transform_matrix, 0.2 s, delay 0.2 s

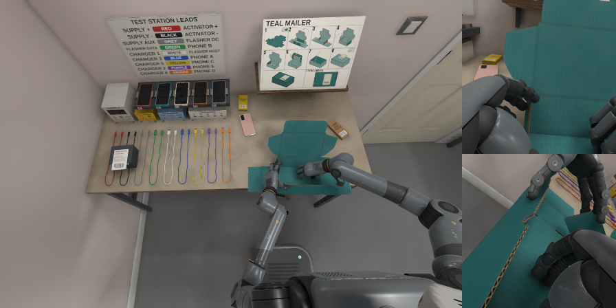R 539 -65 839, 2 0 -100, 13 99 0, 40, tips 16 18 124, 26 76 125, 6 75 124, -15 76 121. L 532 69 887, 31 -65 -70, -95 -27 -17, 96, tips 18 16 119, 30 -110 120, 6 -114 121, -18 -108 121. Base. Camera 191 300 1940, 41 2 -91, -2 -100 -3
right matrix: -0.992 0.128 0.019 0.539 0.128 0.992 -0.002 -0.065 -0.019 0.000 -1.000 0.839; gripper: 0.040; thumb: 0.016 0.018 0.124; index: 0.026 0.076 0.125; middle: 0.006 0.075 0.124; ring: -0.015 0.076 0.121
left matrix: 0.076 -0.948 0.309 0.532 -0.714 -0.268 -0.647 0.069 0.696 -0.171 -0.697 0.887; gripper: 0.096; thumb: 0.018 0.016 0.119; index: 0.030 -0.110 0.120; middle: 0.006 -0.114 0.121; ring: -0.018 -0.108 0.121
base: 0.000 0.000 0.000

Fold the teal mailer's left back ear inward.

right matrix: -0.992 0.128 0.016 0.538 0.128 0.992 0.003 -0.067 -0.015 0.005 -1.000 0.833; gripper: 0.043; thumb: 0.016 0.015 0.124; index: 0.026 0.075 0.125; middle: 0.006 0.075 0.125
left matrix: 0.078 -0.949 0.307 0.540 -0.715 -0.268 -0.646 0.066 0.695 -0.169 -0.699 0.884; thumb: 0.017 0.021 0.118; index: 0.030 -0.114 0.118; middle: 0.006 -0.115 0.119; ring: -0.019 -0.113 0.117
